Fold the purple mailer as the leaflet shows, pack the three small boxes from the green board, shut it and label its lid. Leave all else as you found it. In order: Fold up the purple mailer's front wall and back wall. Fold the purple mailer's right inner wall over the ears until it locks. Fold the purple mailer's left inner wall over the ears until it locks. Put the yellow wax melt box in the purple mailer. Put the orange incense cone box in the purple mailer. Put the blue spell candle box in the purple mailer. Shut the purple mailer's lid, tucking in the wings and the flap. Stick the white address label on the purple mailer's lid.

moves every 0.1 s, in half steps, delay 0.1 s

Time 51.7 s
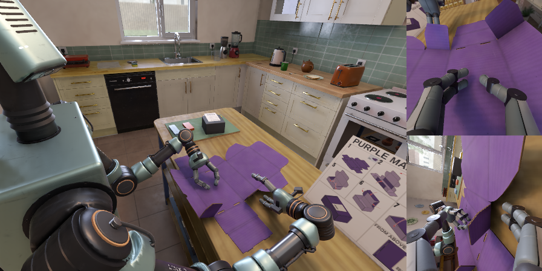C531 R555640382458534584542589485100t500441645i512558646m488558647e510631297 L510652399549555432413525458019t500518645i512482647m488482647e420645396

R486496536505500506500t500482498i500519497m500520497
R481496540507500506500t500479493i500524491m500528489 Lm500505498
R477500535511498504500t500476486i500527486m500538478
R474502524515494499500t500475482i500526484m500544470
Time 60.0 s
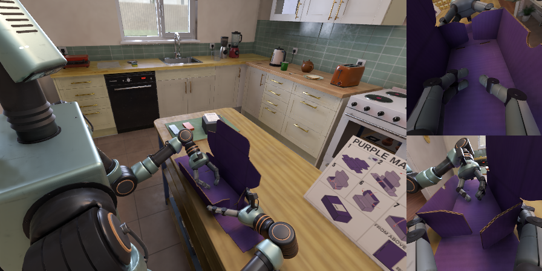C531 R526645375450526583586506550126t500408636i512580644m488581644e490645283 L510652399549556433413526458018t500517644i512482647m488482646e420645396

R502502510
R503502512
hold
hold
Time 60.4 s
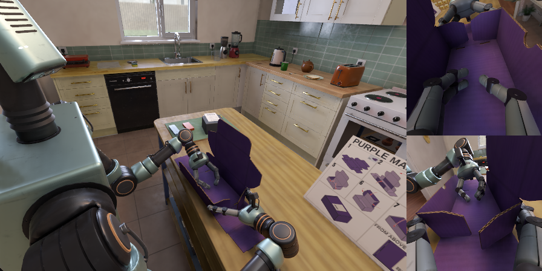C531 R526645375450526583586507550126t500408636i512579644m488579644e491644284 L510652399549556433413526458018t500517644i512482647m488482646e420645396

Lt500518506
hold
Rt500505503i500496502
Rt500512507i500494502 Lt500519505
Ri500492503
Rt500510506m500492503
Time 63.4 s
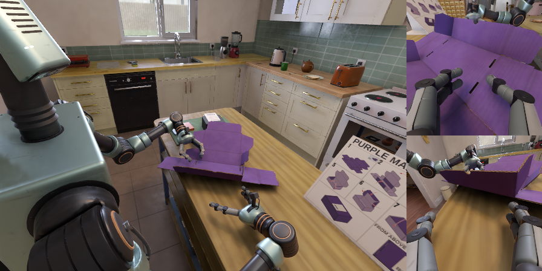C531 R527646376451526583587507549126t500420643i512570648m488568649e490645284 L492645439546540421412506453042t500530645i512471646m488471647e407633432

L562500541495496504500
L561498498
L540498454
L504500434
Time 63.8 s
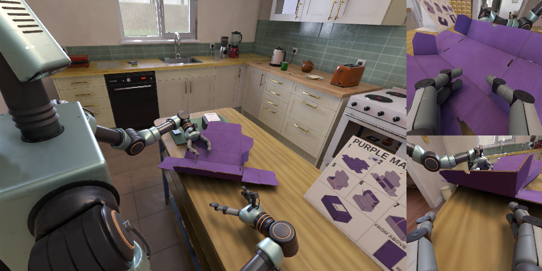C531 R527646376451526583587507549126t500420643i512570648m488568649e490645284 L503645447547537420414500450042t500530645i512471646m488471647e420625436

L472498436
L456500439
L458500440
L483500437
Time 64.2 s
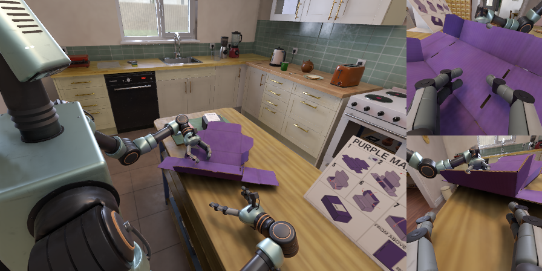C531 R527646376451526583587507549126t500420643i512570648m488568649e490645284 L500645433547538420414500449042t500530645i512471646m488471647e413634428

L508500428
L528500420
L533500425
L510500471
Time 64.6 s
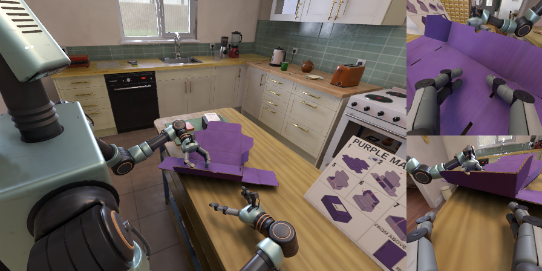C531 R527646376451526583587507549126t500420643i512570648m488568649e490645284 L500646419547538420414500449042t500530645i512471646m488471647e410641419

L480500527
L461498563
L460498565
L474498543
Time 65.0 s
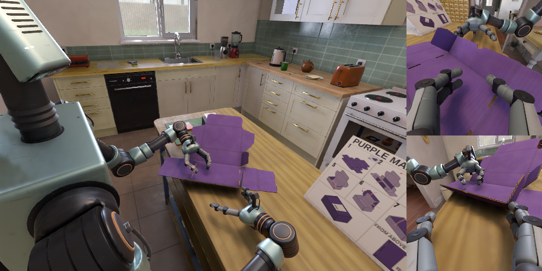C531 R527646376451526583587507549126t500420643i512570648m488568649e490645284 L499646420547538420414500449042t500530645i512471646m488471647e409640420

L489498514
hold
hold
hold
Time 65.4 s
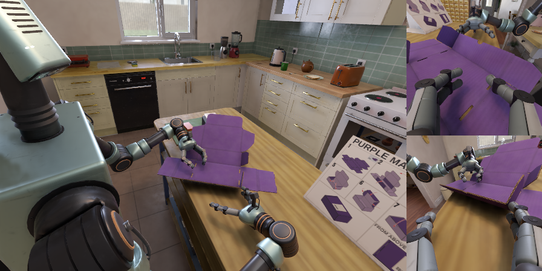C531 R527646376451526583587507549126t500420643i512570647m488568649e490645284 L495646426547538420414500449042t500530645i512471646m488471647e406639424

hold
hold
R496496495
R495494494 L499498498
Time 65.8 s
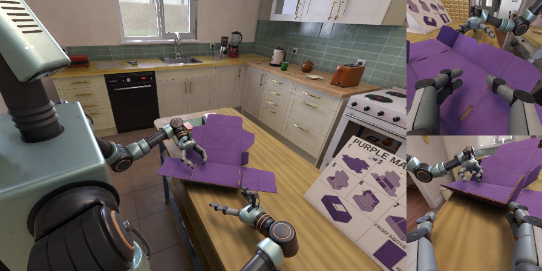C531 R527646376451526583587507549126t500420643i512570647m488568649e490645284 L495646426547538420414500449042t500530645i512471646m488471647e406639424

R496494495
hold
hold
R516482473t500503501i500501499m500503498 Lt500499500i500501500m500502500
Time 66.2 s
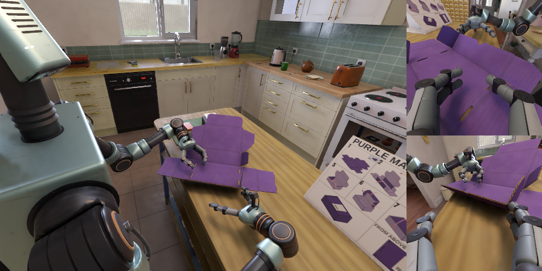C531 R526645376451526583587507549126t500420643i512570647m488568649e490645283 L495646426547538420414500449042t500530645i512471646m488471647e406639424

R531466450499502503500t500516503i500492499m500495498 L499498498t500490500i500510500m500510500
R543462455494508507500t500517502i500490499m500492498 L503498496503500501500t500488500i500512500m500512500
R544468486488516517500t500514501i500490499m500491499 L509498496505500502500t500492500i500508500m500507500
R546476527482526526500t500507500i500496500m500496500 L515498495508498503500t500492497i500506498m500507498
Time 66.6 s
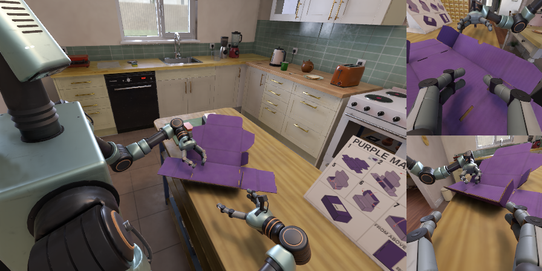C531 R532640369452526584588510547113t500434646i512563647m488564647e495641276 L496646426547538420414500449027t500523645i512478647m488478647e407639424

R550482558473536537500t500500501i500498500m500498500 L519498498511496504500t500497500i500503500m500503500
R550484576471540541500t500510502i500488501m500488501 L522496494513496505500t500491497i500507498m500507498
R549484579471542541500t500501500i500499500m500498500 L522496494513496505500t500481492i500515495m500515494
R550482576470542543500t500504500i500497500m500496500 L521496492513496505500t500499500i500502500m500502500
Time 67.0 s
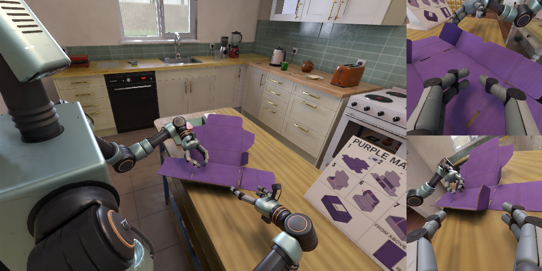C531 R543636379465531588590538522099t500440647i512556647m488557647e499640285 L500646425547545424415501448014t500515644i512484646m488485646e411639423

R550482576470542543500t500497498i500505499m500505499 L522496494513496505500t500508504i500495503m500495503
R549482579469542541500t500498499 L522498494513496505500
R549484579469542541500 L522498494513496505500
R548486577471542541500i500502500m500501500 L522496494513496505500m500498500
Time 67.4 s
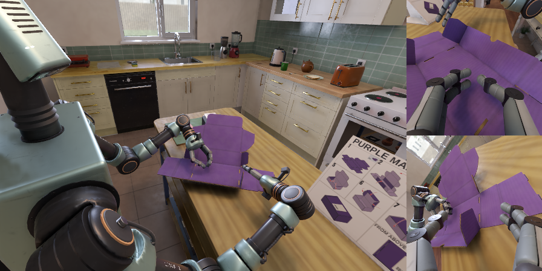C531 R554634396480543588575565485098t500442646i512556646m488557647e503636303 L505646424548554430416503445012t500515645i512486646m488486647e416638420

R543494568473538537500 L519498493513498505500
R531516547481528525500 L513508494508498503500
R515538522490514511500 L505518496505498502500
R503544505 L501524497
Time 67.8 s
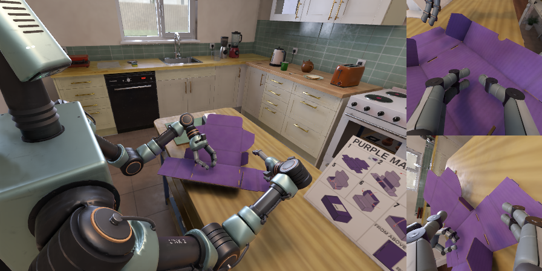C531 R563634410489555583549576456100t500441646i512558646m488558647e507626318 L509647424547561436417505444015t500517645i512484647m488484647e420638417

R498534496 L498524496500500500500
R493522481500498500500 L499518494
R491506467 L499508489
R488502457500496500500m500502500 L499506485
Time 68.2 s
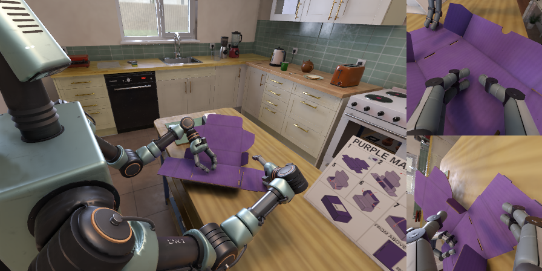C531 R564641409490556582547576454099t500441646i512558646m488556647e506627318 L510651423547561437417506444015t500517645i512484647m488485646e420639416

R487500453500494500500 L501506484
R484500448500492500500m500504500 L502506481m500498502
R481500441500492500500 L503506479m500497502
R476500436500492500500m500505499 L501506475m500496502
